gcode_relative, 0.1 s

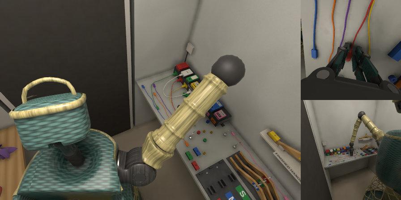R 477 -534 25, 0 0 -100, 43 -91 0, 20. Base. Camera -158 -211 1180, 58 -6 -81, -2 -100 6

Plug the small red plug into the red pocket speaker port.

G91 G1 X0.1 Y-0.4 Z-2.0
